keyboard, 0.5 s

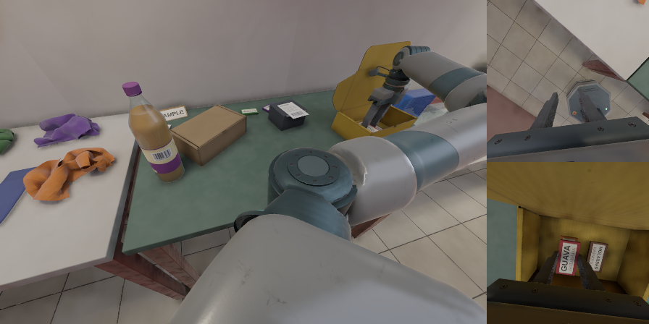R 538 424 624, -1 100 0, 92 1 39, 48. L -453 311 -75, 0 100 -1, 46 1 89, 49. Base. Head -63 46. Camera 469, 0 72 70, 100 0 0

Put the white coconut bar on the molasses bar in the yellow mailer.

R> f7 z16
